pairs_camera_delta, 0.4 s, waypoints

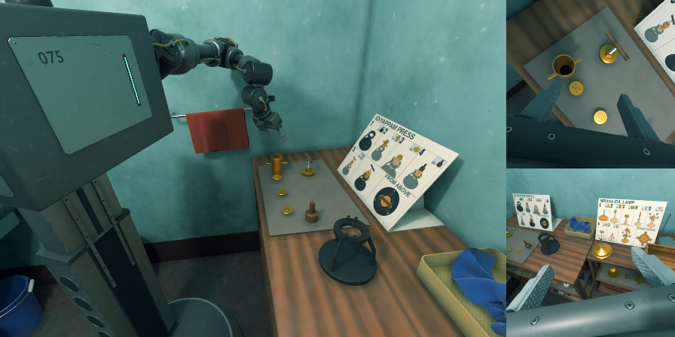R -74 107 -60, 81 16 56, 50 31 -81, 110. L 96 -130 983, 45 62 64, 67 24 -71, 80. Base. Camera 586, -8 -88 -48

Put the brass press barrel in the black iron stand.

R: position x=+0 y=+0 z=+0 | L: position x=-3 y=+60 z=+91 rotation rx=+5.2 ry=-14.7 rz=-8.4 | base forward=+0 left=+0 turn_left=+0.0
